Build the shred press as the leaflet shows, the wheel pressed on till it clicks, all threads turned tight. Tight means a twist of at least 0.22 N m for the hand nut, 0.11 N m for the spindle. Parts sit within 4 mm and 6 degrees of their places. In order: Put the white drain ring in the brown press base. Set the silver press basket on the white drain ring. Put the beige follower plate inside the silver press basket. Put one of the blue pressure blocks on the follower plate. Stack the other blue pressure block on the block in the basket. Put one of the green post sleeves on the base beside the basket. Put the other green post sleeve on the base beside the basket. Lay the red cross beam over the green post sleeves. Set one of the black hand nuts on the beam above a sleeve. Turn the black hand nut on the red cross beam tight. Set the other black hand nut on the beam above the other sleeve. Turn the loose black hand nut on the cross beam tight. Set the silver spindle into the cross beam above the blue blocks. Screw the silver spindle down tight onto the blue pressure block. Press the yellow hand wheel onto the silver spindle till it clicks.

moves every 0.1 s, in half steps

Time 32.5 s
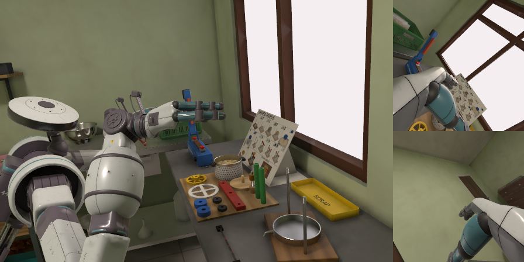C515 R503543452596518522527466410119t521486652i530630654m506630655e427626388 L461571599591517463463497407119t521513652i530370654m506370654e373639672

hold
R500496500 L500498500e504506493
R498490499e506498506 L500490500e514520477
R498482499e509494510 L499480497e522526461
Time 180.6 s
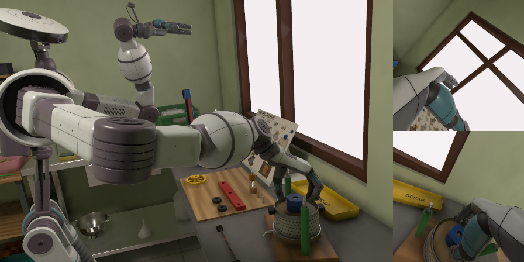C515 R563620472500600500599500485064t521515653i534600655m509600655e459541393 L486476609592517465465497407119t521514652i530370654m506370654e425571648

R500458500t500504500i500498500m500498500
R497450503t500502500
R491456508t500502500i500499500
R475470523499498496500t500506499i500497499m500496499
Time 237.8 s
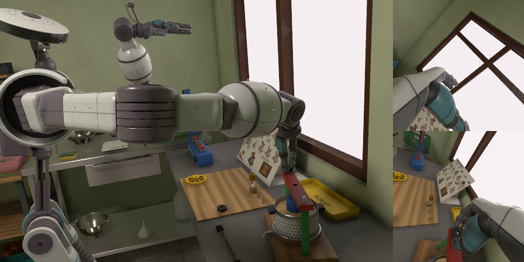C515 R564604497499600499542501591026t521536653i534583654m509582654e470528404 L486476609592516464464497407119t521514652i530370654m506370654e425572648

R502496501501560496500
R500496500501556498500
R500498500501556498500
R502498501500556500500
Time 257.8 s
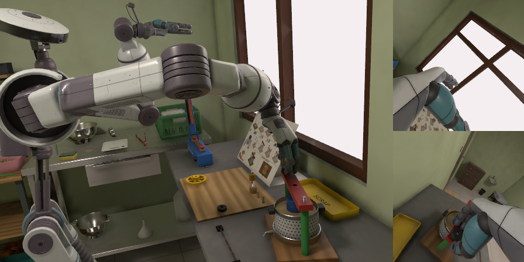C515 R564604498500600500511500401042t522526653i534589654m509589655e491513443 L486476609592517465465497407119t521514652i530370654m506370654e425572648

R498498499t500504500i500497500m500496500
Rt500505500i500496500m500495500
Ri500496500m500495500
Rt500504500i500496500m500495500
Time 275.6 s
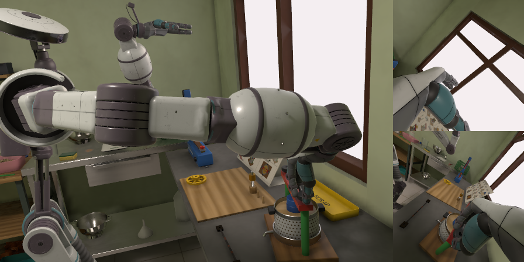C515 R559603445498600506488494599024t522535653i534576654m508583654e463526395 L486476609592517465465497407119t521514652i530370654m506370654e425572648

R500502500498500499500t500499500i500501500m500501500
R502500501496500499500
R504498501494500498500t500499500i500501500m500501500
R506498502494500498500i500501500m500501500
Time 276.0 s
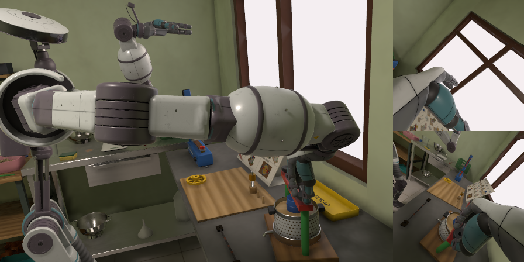C515 R560603445499600503488497599027t522533653i534577655m508585654e463525395 L486476609592517465465497407119t521514652i530370654m506370654e425572648

R506498502494500498500t500497500i500503500m500503500
Rt500493500i499509500m500506500
Rt500492500i499514499m500506500
Rt500496500i499511500
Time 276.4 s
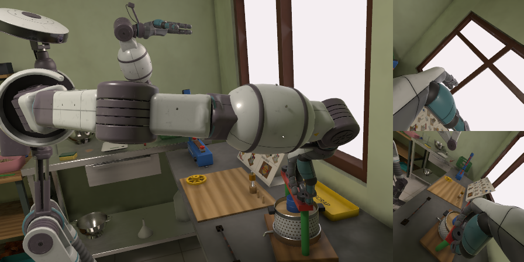C515 R560603445500600500488500599041t522527653i533586655m508590654e463525396 L486476609592517465465497407119t521514652i530370654m506370654e425571648

R500500500i500504500m501500500
hold
Rt500503500
Rt500505500i500496500m500496500
R500498500i500495500m500495500
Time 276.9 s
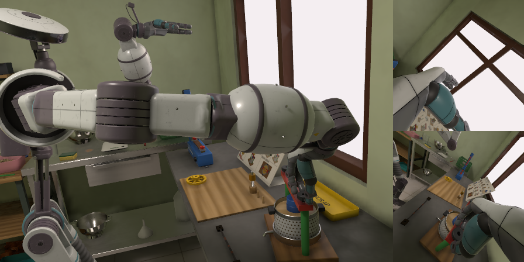C515 R560603445500600500488500599041t522528653i533590655m509589654e463525396 L486476609592517465465497407119t521514652i530370654m506370654e425571648

Rt500504500m500495500
Rt500503500i500495500m500495500
Rt499503500i500495500m500495500
Rt499503500i500495500m500495500
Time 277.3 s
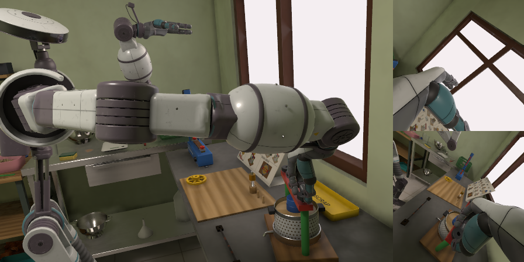C515 R560602445500600500488500599031t522532653i533584655m509584655e463525396 L486476609592517465465497407119t521514652i530370654m506370654e425571648

Rt500499500i500495500m500501500
Ri500495500m500501499
Rt500501500i501500500m500498499
Rt500507499i500498499m500495499
Rt501511498i499496499m499493499
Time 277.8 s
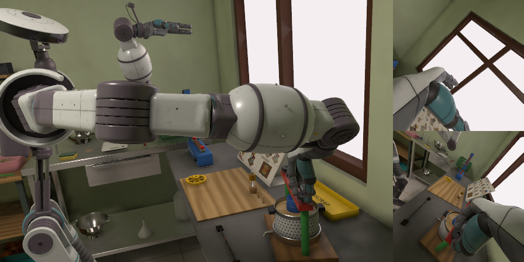C515 R560602446500600500488500599028t522532653i534580655m509583654e463525396 L486476609592517465465497407119t521514652i530370654m506370654e425572648

Rt501512497i499495498m499493498
Rt501512497i499494498
R501502498m500492497
hold
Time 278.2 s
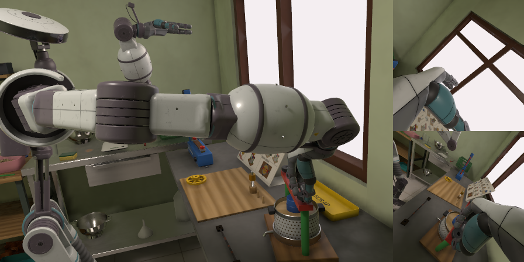C515 R560603445500600501488499599026t522534653i534579654m509582654e463525396 L486476609592517465465497407119t521514652i530370654m506370654e425571648

R501500498500504500500t500513497i499494498
R501500498500530500500t500514496i499493498m500491497
R501498498500558500500t501515496
R499498497500574500500t501517496i499492498m499490497e436498445
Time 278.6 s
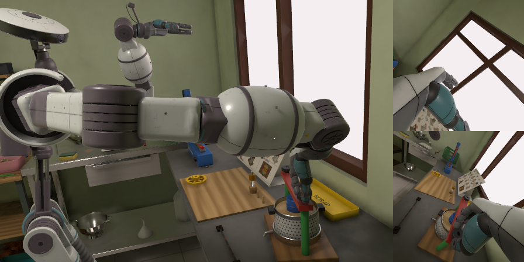C515 R560603446499600500516500599026t522535653i534579654m509582654e458525391 L486476609592516464464497407119t521514652i530370654m506370654e425572648

R499498497501580498500
R499498497501578498500
R499498497503570499500
R499498497503562499500
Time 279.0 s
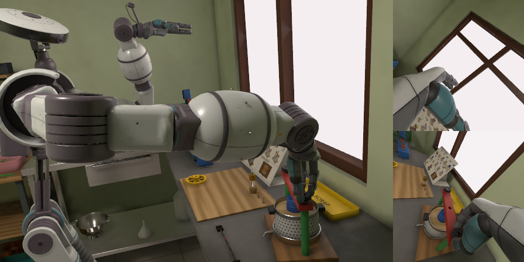C515 R560603446499600500565501576025t522535653i534580654m509583655e446526381 L486476609592516465464497407119t521514652i530370654m506370654e425572648

R499498497501560498500
R499498497501560498500
R498498499501560498500
R498498499500560500500
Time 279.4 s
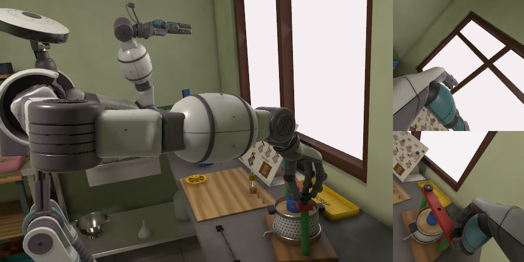C515 R560603446499600500591500541025t522535653i534580654m509583655e440528378 L486476609592517465465497407119t521514652i530370654m506370654e425571648

R499498497500562500500
R499498497498566499500t499515496m500488496
R498498499498568499500
R498498499500572500500
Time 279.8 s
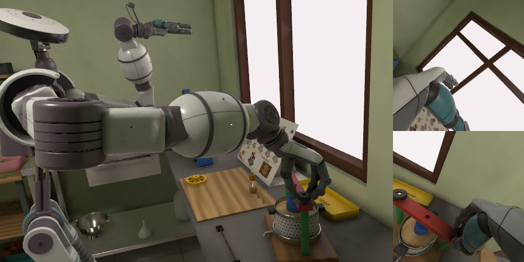C515 R560603446499600501600501493025t522535653i534580654m509583655e442527379 L487476609592517465465497407119t521514652i530370654m506370654e425571648

R498498499500580500500
R498498499498590499500
R498498499497598501500
R498498499499602502500
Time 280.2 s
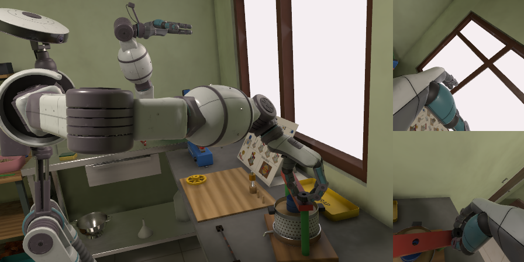C515 R561603446500600501580501440025t522535653i534580654m509583655e453525386 L487476609592517465465497406119t521514652i530370654m506370654e425571648

R498498499499604502500e584480577
R497500501497606503500
R497498501497606503500e580482588
R496500501499604504500
